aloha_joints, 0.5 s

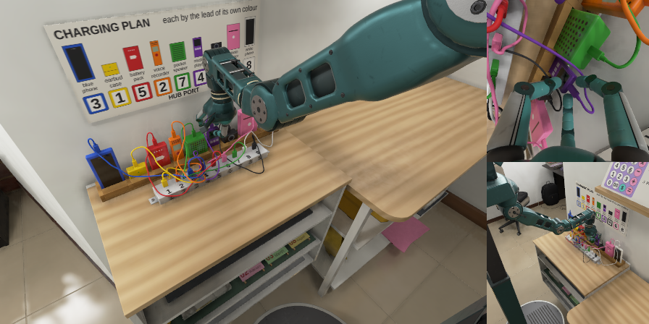R joints 4 42 54 -1 -104 -4, 657 -34 106, 52 -1 -85, 85 1 52, 28, tips 0 -21 153, 21 12 153, -19 11 153. Torso joints 765. Base. Camera 10 283 592, 61 -42 -67, -55 -83 1
[0.061, 0.733, 0.934, -0.022, -1.818, -0.068, 0.19, 0.000, -0.021, 0.153, 0.021, 0.012, 0.153, -0.019, 0.011, 0.153, 0.765, 0.000, 0.000, 0.000]

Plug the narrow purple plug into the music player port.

[0.070, 0.487, 1.499, -0.009, -1.935, -0.076, 0.18, 0.000, -0.021, 0.153, 0.018, 0.010, 0.153, -0.018, 0.011, 0.152, 0.765, 0.000, 0.000, 0.000]
